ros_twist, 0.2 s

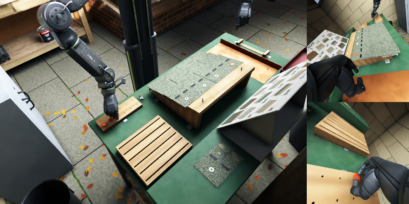R 307 -463 855, 0 0 -100, 87 -49 0, 8, tips 15 24 90, 15 52 91, 5 37 55, -8 35 50, -18 33 45. L 388 302 1020, 0 0 -100, -51 86 0, 8, tips 14 -25 90, 15 -54 92, 5 -36 62, -9 -34 55, -18 -33 50. Base. Camera 899 -661 1625, -53 37 -76, 64 76 -8

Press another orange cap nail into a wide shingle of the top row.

right_twist: {linear: {x: 0.003, y: -0.001, z: 0.070}, angular: {x: 0.00, y: 0.00, z: 0.00}}
right_gripper: {position: 0.004}
right_thumb: {thumb_x: 0.000, thumb_y: 0.000, thumb_z: 0.000}
right_index: {index_x: 0.000, index_y: 0.000, index_z: 0.000}
right_middle: {middle_x: 0.000, middle_y: 0.000, middle_z: 0.000}
right_ring: {ring_x: 0.000, ring_y: 0.000, ring_z: 0.000}
right_little: {little_x: 0.000, little_y: 0.000, little_z: 0.000}
left_twist: {linear: {x: 0.000, y: 0.000, z: 0.000}, angular: {x: 0.00, y: 0.00, z: 0.00}}
left_gripper: {position: 0.008}
left_thumb: {thumb_x: 0.000, thumb_y: 0.000, thumb_z: 0.000}
left_index: {index_x: 0.000, index_y: 0.000, index_z: 0.000}
left_middle: {middle_x: 0.000, middle_y: 0.000, middle_z: 0.000}
left_ring: {ring_x: 0.000, ring_y: 0.000, ring_z: 0.000}
left_little: {little_x: 0.000, little_y: 0.000, little_z: 0.000}
cmd_vel: {linear: {x: 0.000, y: 0.000}, angular: {z: 0.00}}
